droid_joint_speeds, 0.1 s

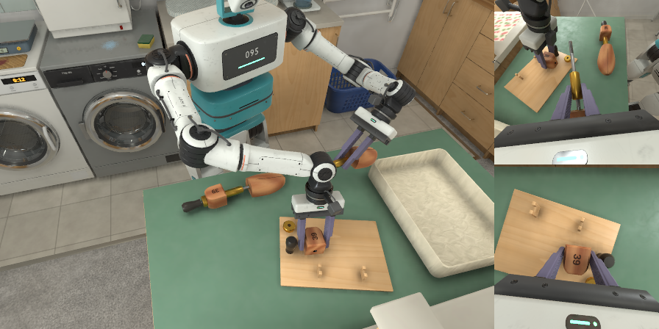R joints 85 17 -99 71 -107 77 89, 600 -116 856, 24 -13 -96, -50 -86 -1, 61. L joints 48 38 -36 94 -86 87 -52, 484 100 959, -3 -70 -71, -100 4 0, 24. Torso joints 369. Base. Camera 851 -545 1687, -54 41 -74, 60 80 0

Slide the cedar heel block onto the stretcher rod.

[0.00, 0.00, 0.00, 0.00, 0.00, 0.00, 0.00, 0.83, 0.00, 0.00, 0.00, 0.00, 0.00, 0.00, 0.00, 1.00, 0.000, 0.000, 0.000, 0.00]
